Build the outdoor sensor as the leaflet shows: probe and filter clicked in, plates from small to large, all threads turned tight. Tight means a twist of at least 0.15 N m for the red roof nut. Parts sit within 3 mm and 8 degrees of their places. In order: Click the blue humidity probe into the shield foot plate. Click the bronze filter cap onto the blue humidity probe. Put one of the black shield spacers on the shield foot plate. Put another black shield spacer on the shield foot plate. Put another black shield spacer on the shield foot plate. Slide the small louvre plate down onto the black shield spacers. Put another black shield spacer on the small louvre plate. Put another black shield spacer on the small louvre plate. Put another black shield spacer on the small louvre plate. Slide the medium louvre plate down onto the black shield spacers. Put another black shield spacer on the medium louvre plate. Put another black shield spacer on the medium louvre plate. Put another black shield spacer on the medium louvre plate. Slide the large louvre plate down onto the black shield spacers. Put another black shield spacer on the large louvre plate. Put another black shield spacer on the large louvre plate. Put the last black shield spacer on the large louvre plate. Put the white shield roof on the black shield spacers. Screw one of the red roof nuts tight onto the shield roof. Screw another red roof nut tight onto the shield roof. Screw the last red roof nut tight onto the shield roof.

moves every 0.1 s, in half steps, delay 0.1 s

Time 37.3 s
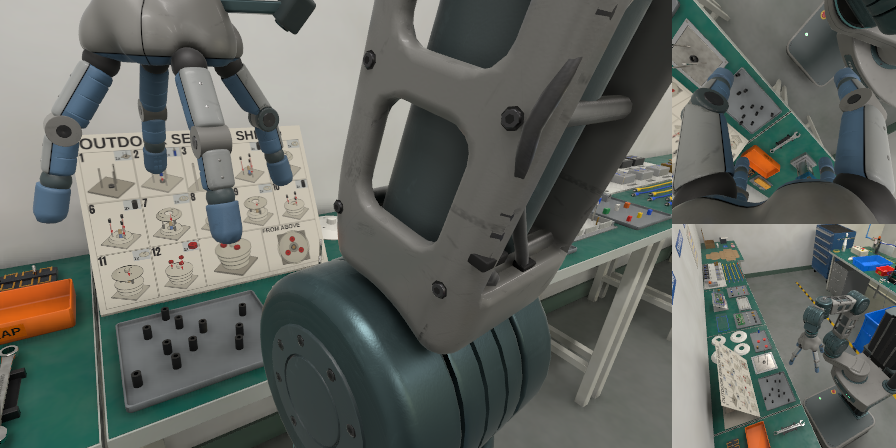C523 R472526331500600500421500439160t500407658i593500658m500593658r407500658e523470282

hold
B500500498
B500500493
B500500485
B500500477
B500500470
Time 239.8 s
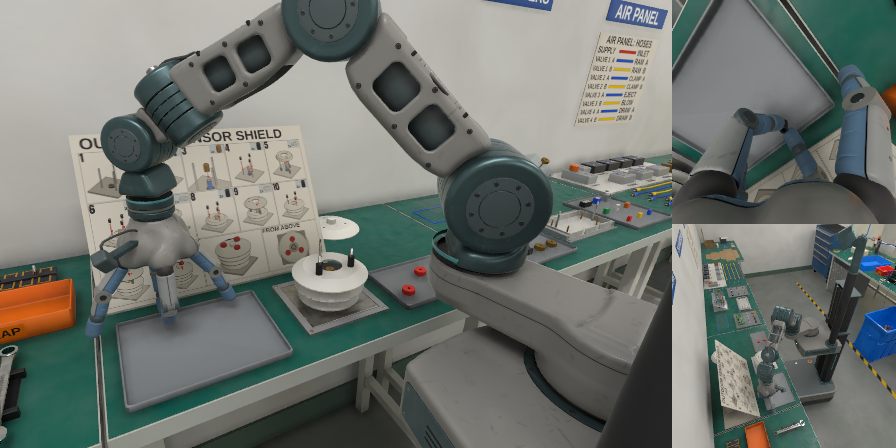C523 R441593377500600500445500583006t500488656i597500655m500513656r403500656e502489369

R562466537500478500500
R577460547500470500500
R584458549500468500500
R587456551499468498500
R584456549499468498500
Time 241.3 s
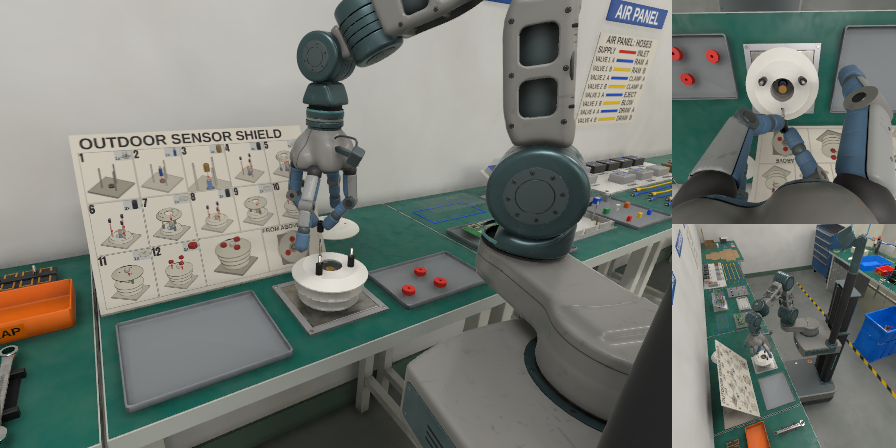C523 R498567410500600500403500523006t500488656i597500655m500513656r403500656e556470380

R500508500
hold
R500500500
hold
R500502500
R500504500
R500508500
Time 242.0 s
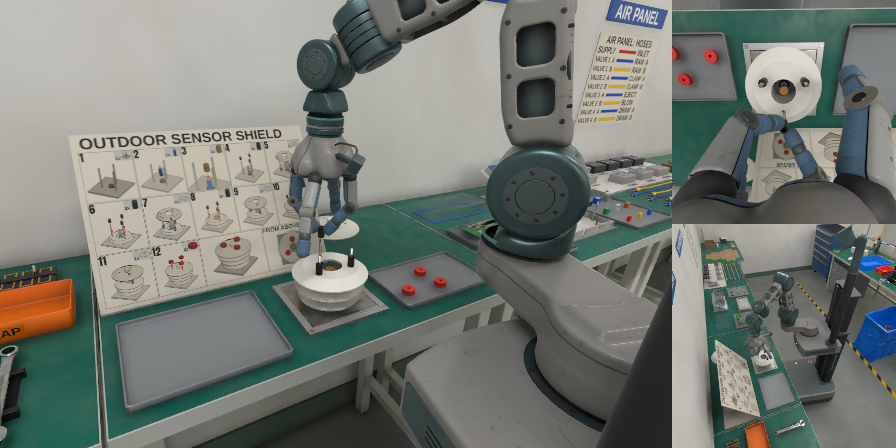C523 R498569410500600500403500523006t500488656i597500655m500513656r403500656e555470381

R500508500
R498508501
R498508501
hold
hold
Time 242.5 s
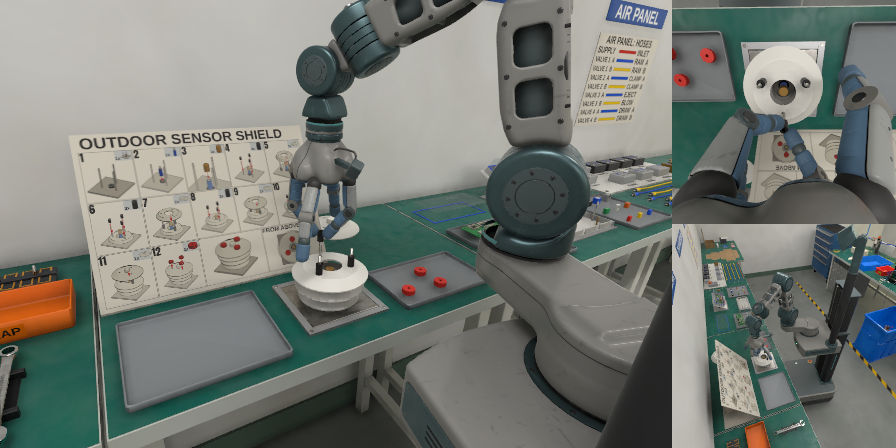C523 R498571410500600500403500523006t500488656i597500655m500513656r403500656e554471381

hold
R502516499
R502534499
R500534500
R500526500
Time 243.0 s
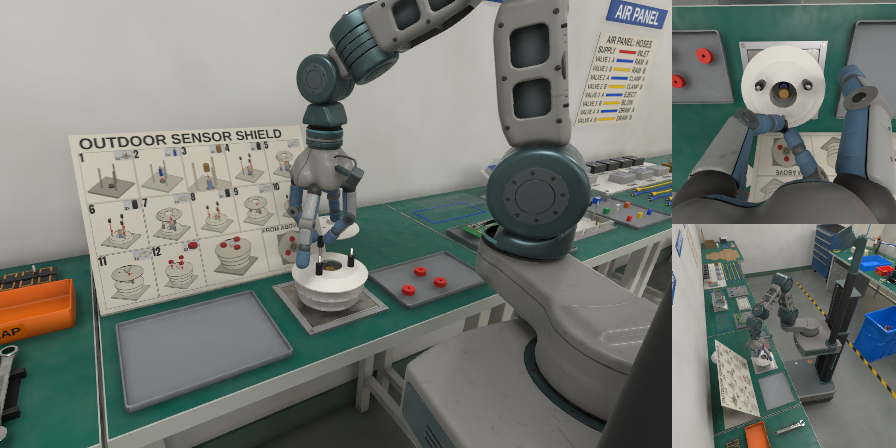C523 R498574410500600500403500523006t500488656i597500655m500513656r403500656e553471382

hold
R500504500
hold
hold
Rt500504498m500493497
Rt500501500m500501500
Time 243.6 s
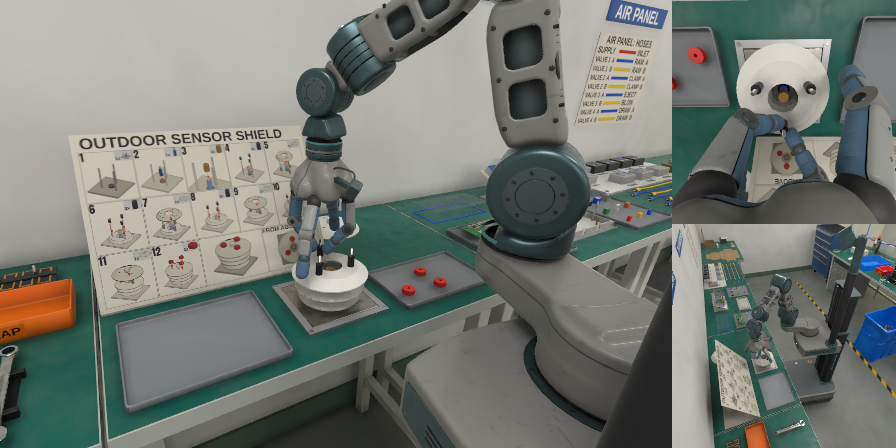C523 R498578410500600500403500523006t500488656i597500655m500513656r403500656e551472383

Rt500498500m500502500
Rt500496500m500504500
Rt500488500i508500496m500510500r492500496
Rt500487500i517500491m500512500r485500491
Ri516500491r480500487
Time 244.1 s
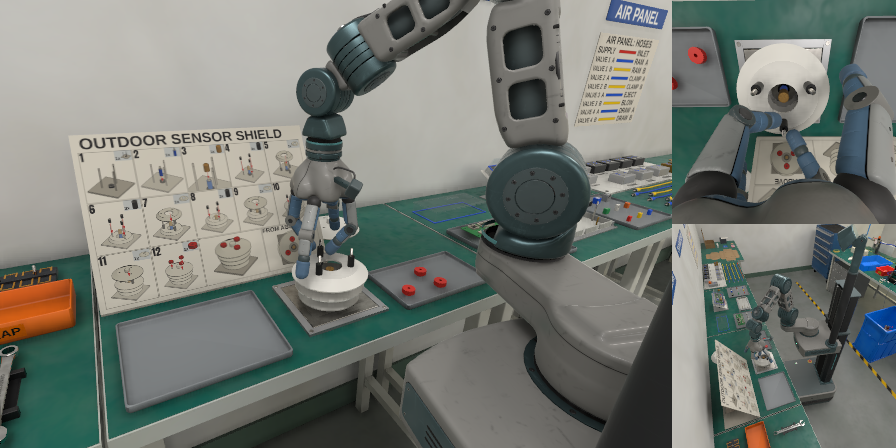C523 R498578410500600500403500523021t500480657i601500654m500520657r399500655e551472383

Rt500496501i517500489r484500489
Rt500499501i512500491r487500490
Ri509500492
Rr495500496
Ri503500497r497500497
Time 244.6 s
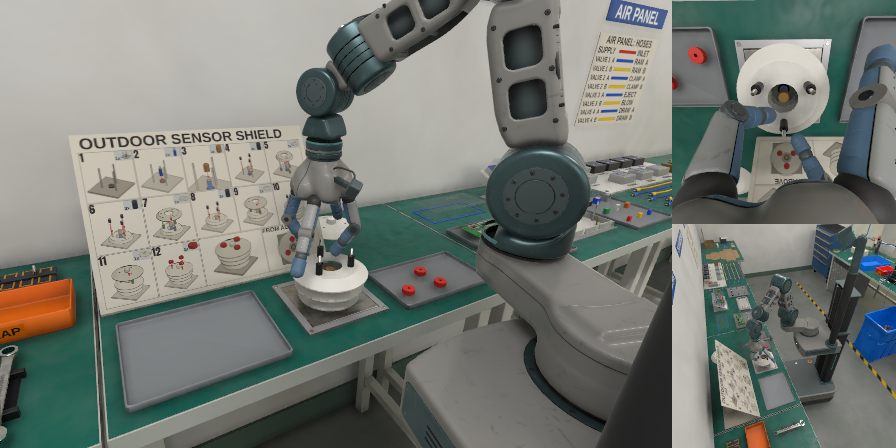C523 R498578410500600500403500523035t500473658i622500640m500527657r379500640e551472383

R500486500
R500464500r499500499
R504450505
R511450515
R527470532500504500500
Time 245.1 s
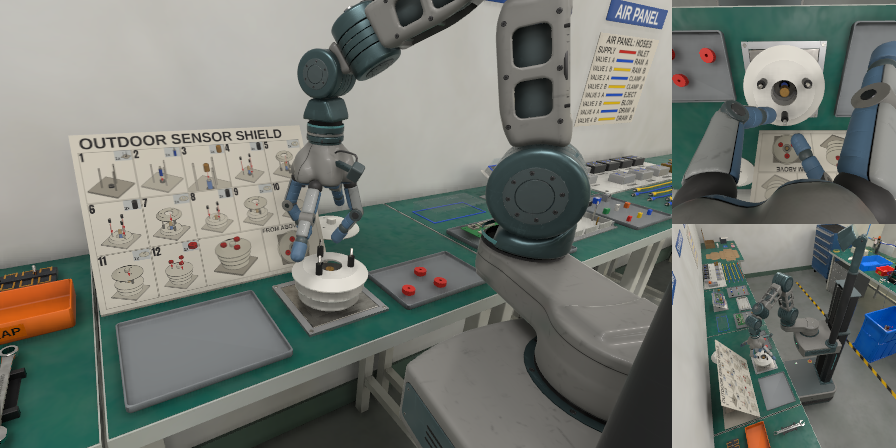C523 R499570411500600500403500523035t500473658i624500638m500527657r376500638e554471382

R544500553500506500500
R555520569500508500500
R561528575500508500500
R562530577500508500500
R564530579500508500500
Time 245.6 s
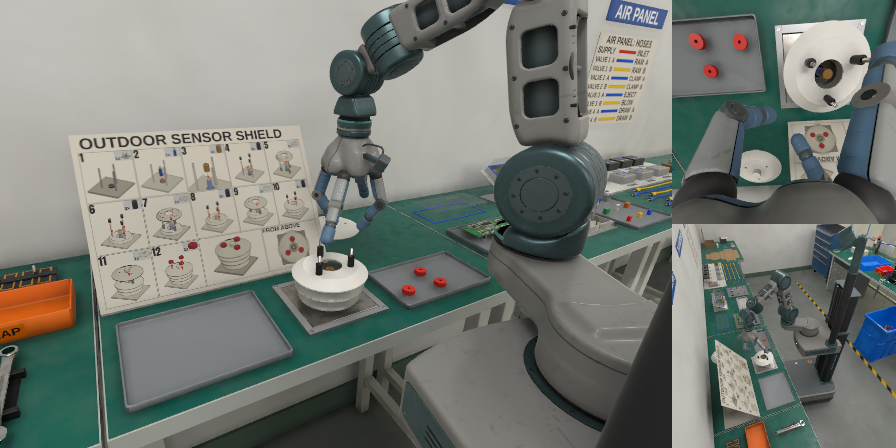C523 R512572427500600500404500529035t500473658i624500638m500527657r376500638e560471386

R562530579500508500500
R562530579502510499500
R557528581502510499500
R548526586502508499500
R527522594500508500500
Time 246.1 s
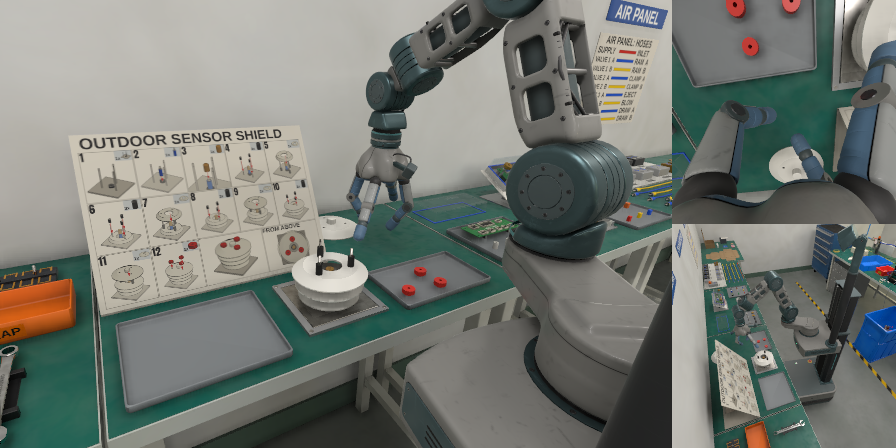C523 R528580448500600500407500537035t500473658i624500638m500527657r376500638e563475398

R504518599500508500500
R478512597502508499500
R459506592502506499500
R446500590502506499500
R442500589503506501500
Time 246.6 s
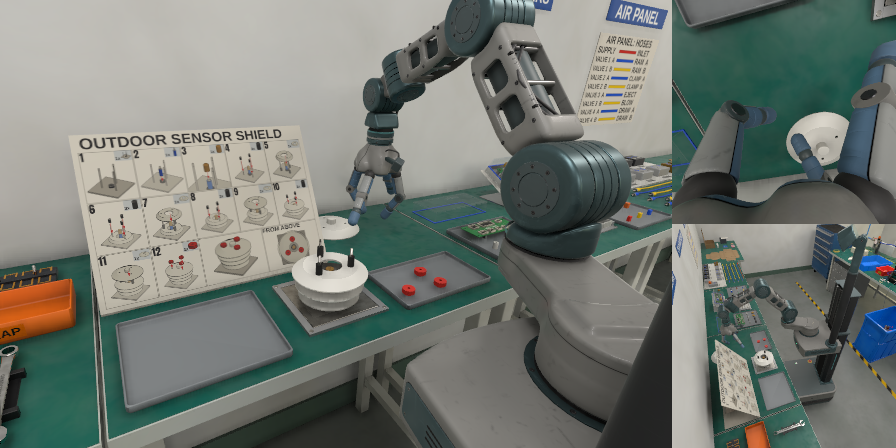C523 R525583474500600499410501543035t500473658i624500638m500527657r376500638e556486415

R437500574503506501500
R431500549
R425500515502502499500
R426502483
R443510472
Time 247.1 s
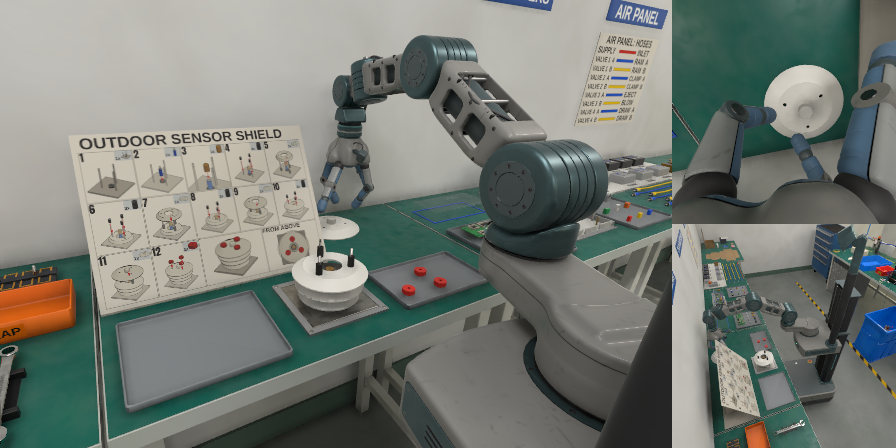C523 R507584487500600499411501546035t500473658i624500638m500527657r376500638e543503426

R469522480503500501500
R487526493
hold
hold
hold
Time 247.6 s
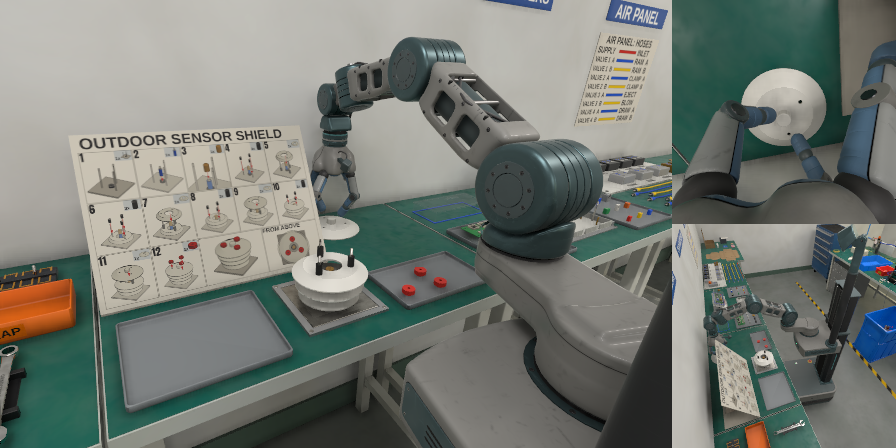C523 R501588483500600500411500546035t500473658i624500638m500527657r376500638e538504424

R502500499
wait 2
R500514500t500505500m500496500
R500530500
R500532500t500505500
R500522500t500505500m500496501
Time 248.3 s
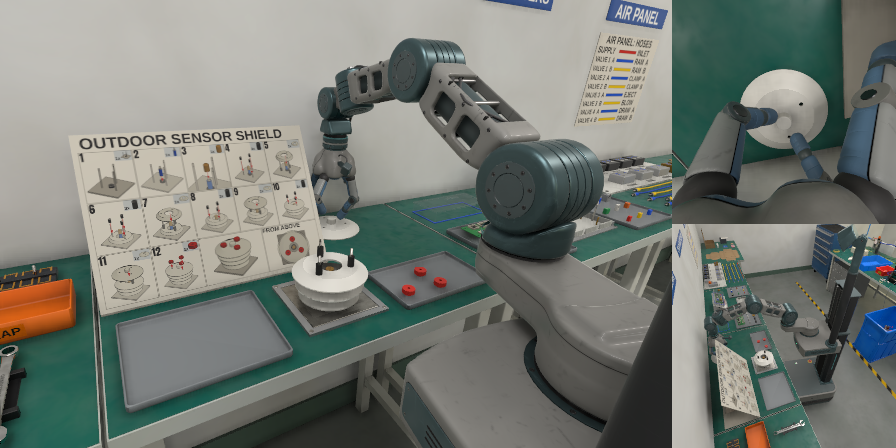C523 R501591483500600500411500546029t500476658i624500638m500525657r376500638e538505424

R500510500t500505500m500496501
R500504500t500505500m500496500
Rt500500499m500494500
R500498500t500502499m500497499
R500480500t500507497i499500501m500490495r503500503
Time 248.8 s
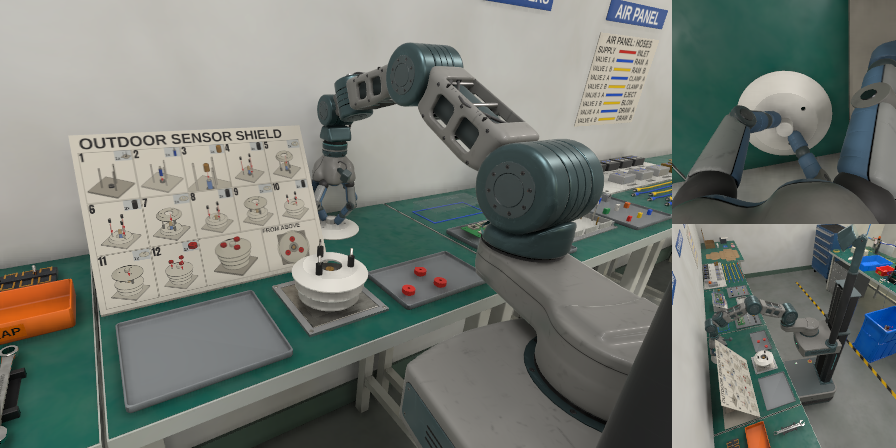C523 R501594483500600500411500546020t500481658i624500638m500521658r376500638e537506425

R500452500t500513494i495500504m500484491r505500505
R500422500t500515492i493500506m500479488r507500506
R504406501t500514493i493500506r507500505
R519416513i493500505m500479488r507500505
R538436522i493500505r507500505
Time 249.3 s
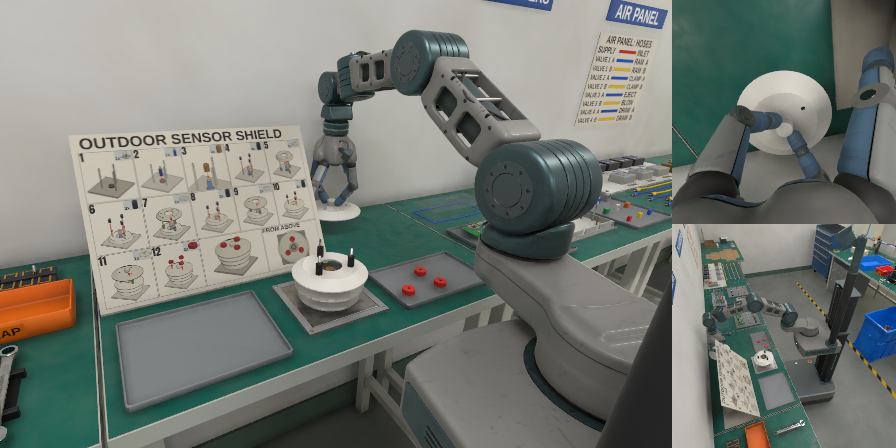C523 R501579483500600500411500546017t500483657i618500643m500519657r383500644e539501422

R562466523i493500505r507500505e541492510
R573488513i493500505r507500505
R573500477i493500505r507500505
R563500441i493500504r507500504
R560498416r507500504
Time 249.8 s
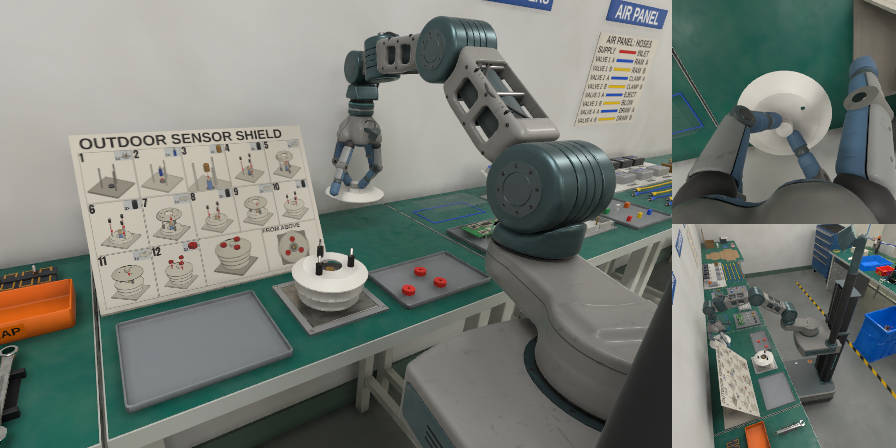C523 R517571485500600500411500546017t500483657i608500651m500519657r392500651e549494422

R558498411
R548498405i497500502r504500502
R536496401i496500502
R517492399
R498490398i499500500r503500501
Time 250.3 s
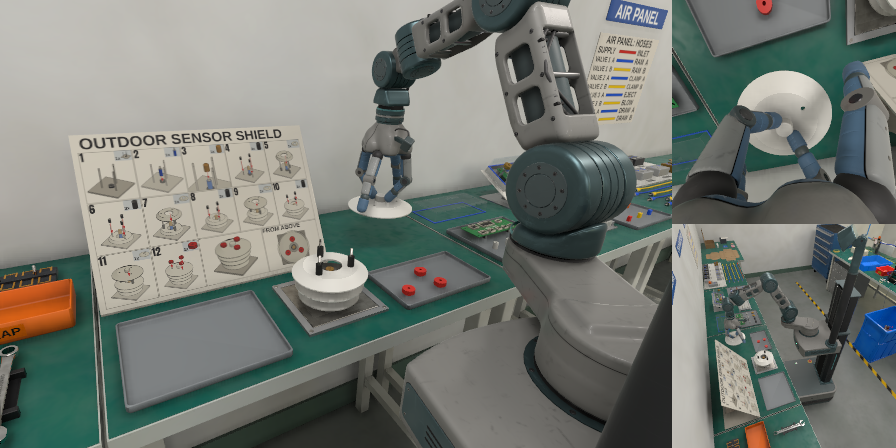C523 R530570461499600501411499546017t500483657i602500654m500519657r400500655e563477403

R475488399i498500500
R457484402
R448484407i498500501
R445484410
R445484410
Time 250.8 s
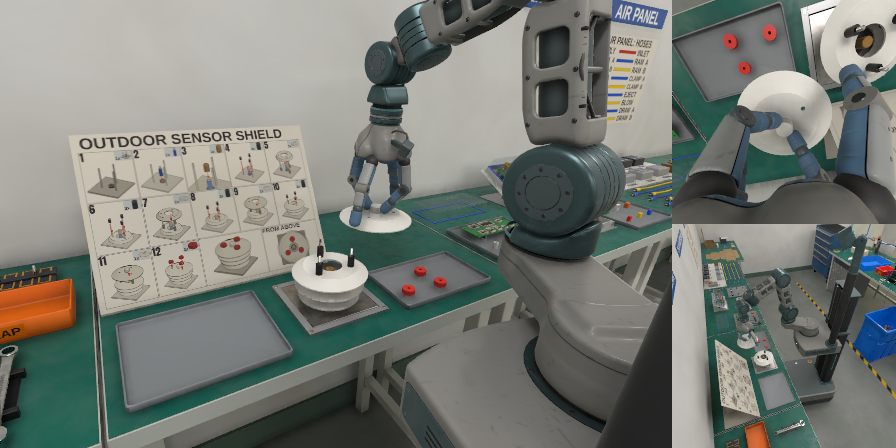C523 R523567435500600501411499546017t500483657i598500655m500519657r403500656e567470386

R445482410
R447482410
R448486414
R454498424
R462514438
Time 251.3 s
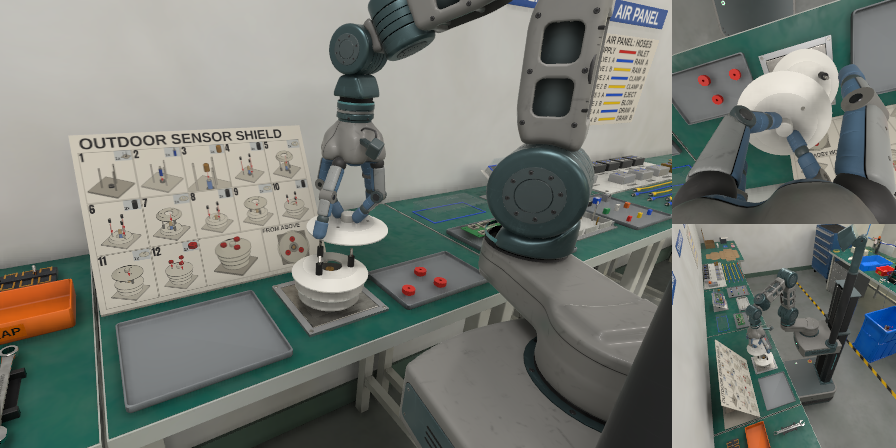C523 R508563411500600501411499546017t500483657i598500656m500519657r403500656e565469377

R478530463
R491540484
R499528498
hold
hold
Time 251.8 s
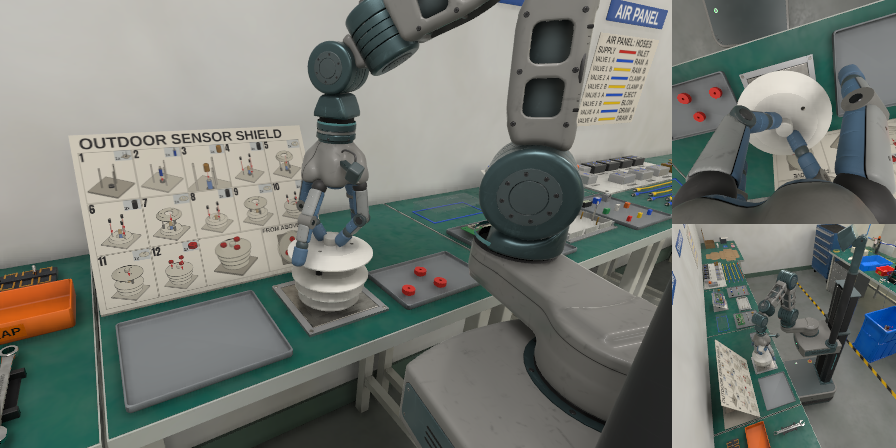C523 R503569402500600500411500546017t500483657i598500656m500519657r403500656e560469376

hold
R500500500
R500502500500502500500
R500504500500504500500
R500506500
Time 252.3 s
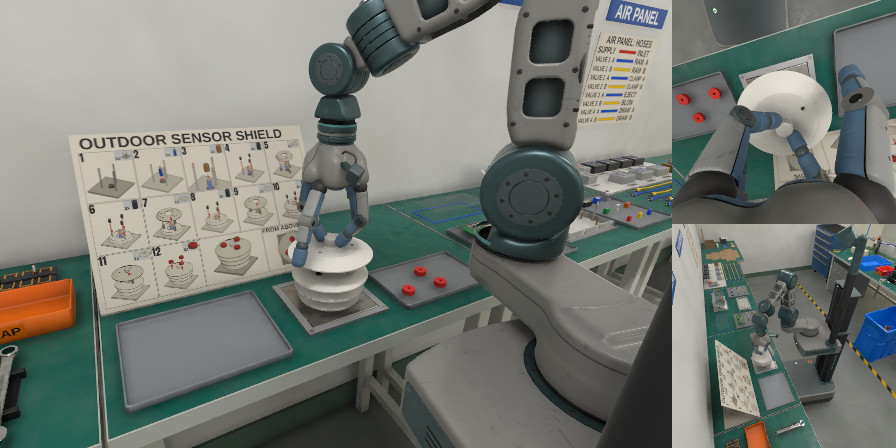C523 R503570403500600500412500547017t500483657i598500656m500519657r403500656e560469376

R500506500
R500508500
R500510500
R502510499
R502510499
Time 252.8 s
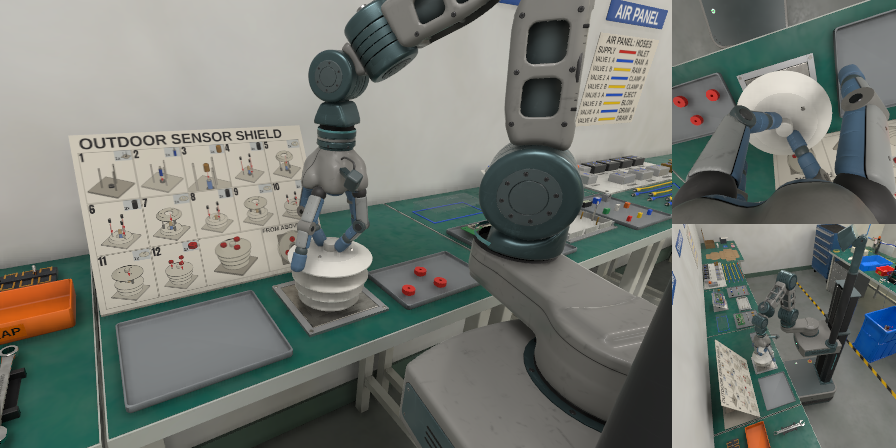C523 R503572403500600500412500548017t500483657i598500656m500519657r403500656e559469377

R500510500
R500508500
R500506500
hold
hold
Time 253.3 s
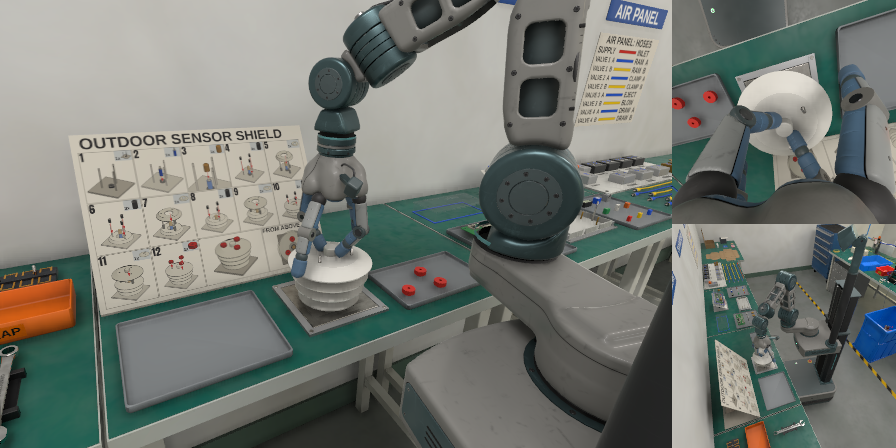C523 R503574402500600500412500548017t500483657i598500656m500519657r403500656e558469377

Rt500508496m500486493
Rt500502499m500497498
R500500500t500498500m500502500
Rt500497500m500504500
Rt500493500i503500498m500506500r497500498
Rt500492500i514500492m500507500r486500492
Rt500494500i518500489m500507500r482500489
Rt500498500i517500489r484500490
Ri516500488m500501500r483500488
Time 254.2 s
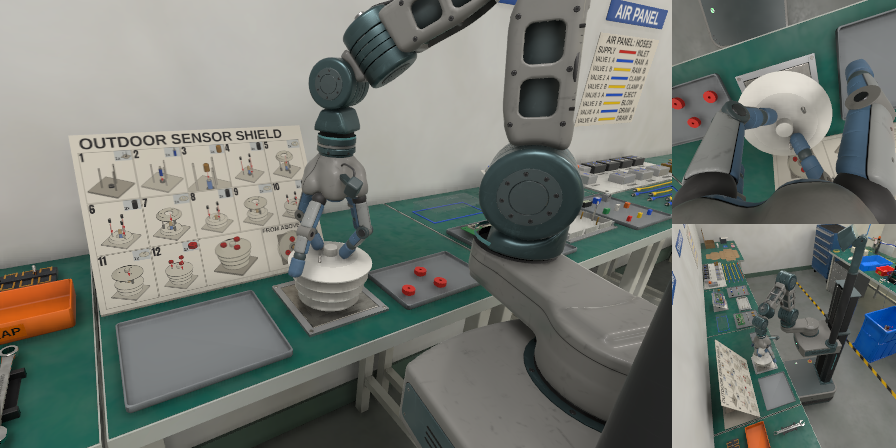C523 R503574402500600500412500548034t500474657i608500650m500527657r392500650e558469377

Rt500503499i510500493m500494498r490500492
R500494500t500508497i501500500m500485495r499500499
R500476500t500512495i493500505m500479491r507500505
R507462502t500497502i497500502m500503502r502500502e527496498
R525468505500498500500t500493503i505500496r496500497
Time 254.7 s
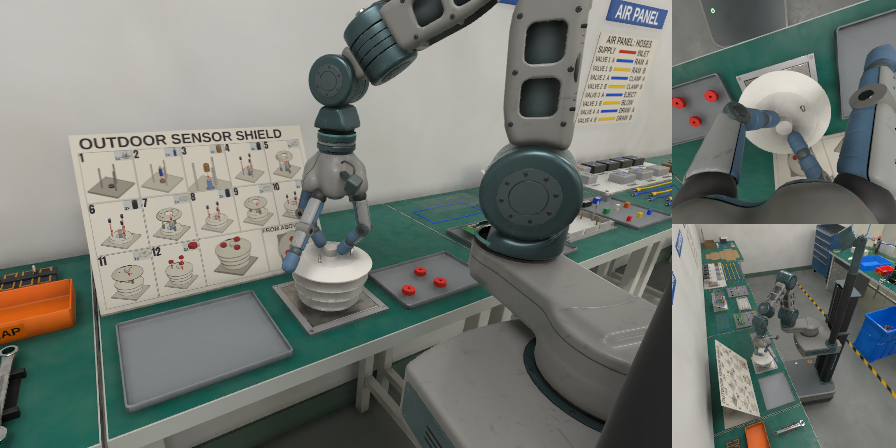C523 R503572403500600500412500548017t500481654i619500642m500517653r381500642e559469376

R545486509500496500500r493500494
R566506511499496498500
R583520516499494498500
R591526518500492500500
R591530516500494500500e558502499
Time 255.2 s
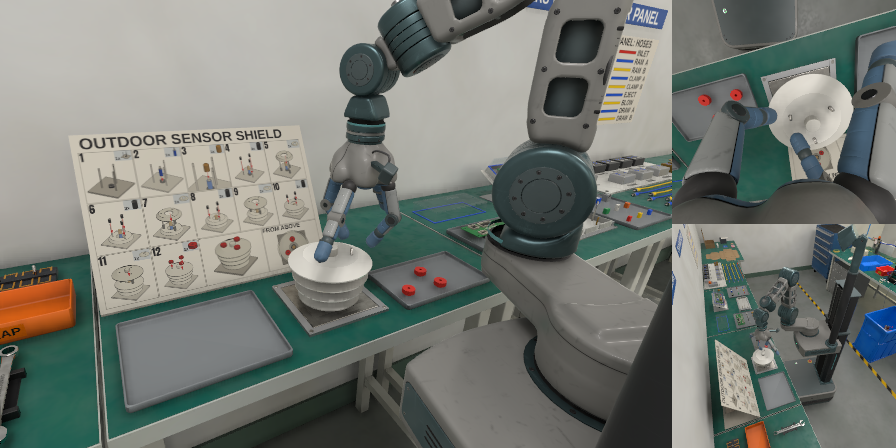C523 R517570405500600500411500545033t500474657i624500638m500526657r377500638e571468375

R586536515500494500500e553500509
R578544516500494500500e538500515
R558558511e512502524
R535566506499498498500e489508531
R518560503e478510530
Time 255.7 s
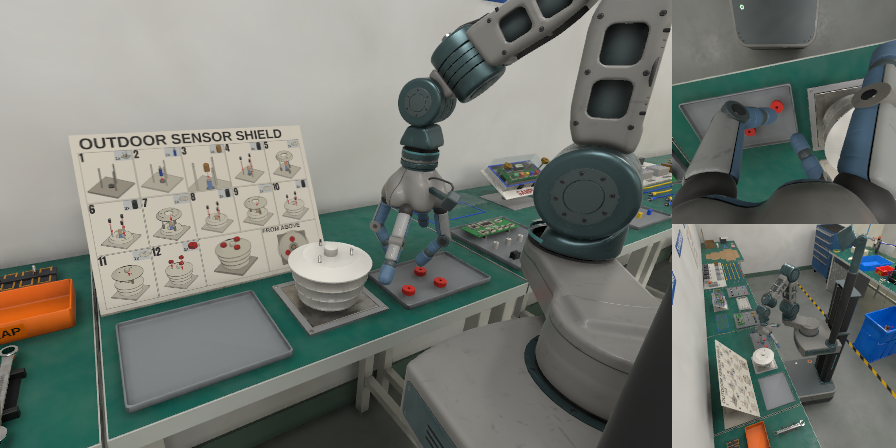C523 R538581409500600500408500540033t500474657i624500638m500526657r376500638e582469377

R507542502
R502520499501500502500
R500506500
hold
hold
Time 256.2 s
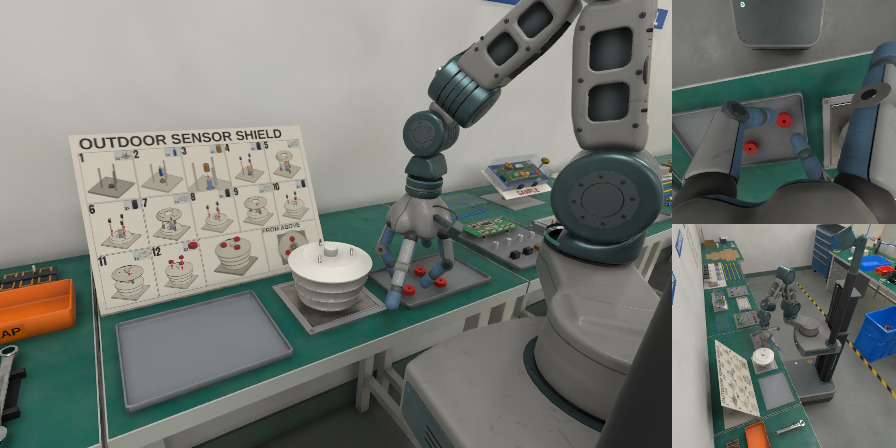C523 R540591409500600500408500539033t500474657i624500638m500526657r376500638e578470382

hold
R500512500t500502500m500498500
R500524500t500504500m500495500e486510515
R500528500t500504500e486512515
R500520500t500505500m500495500e491514511
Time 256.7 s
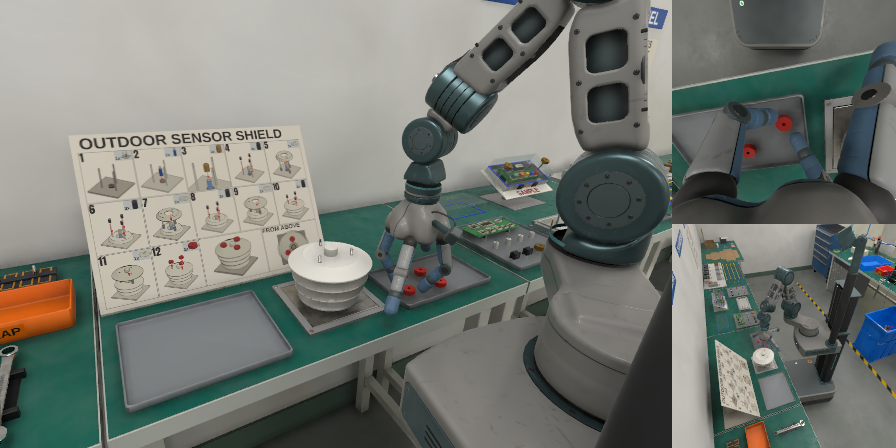C523 R540594409500600500408500539028t500477657i624500638m500524657r376500638e577471384

R498512501t500505500m500495500
Rt500505500m500495500
Rt500505500m500495500
R499496498t500502499m500495498r500500501
R501478497t500505497i497500503m500490495r502500502e523498487
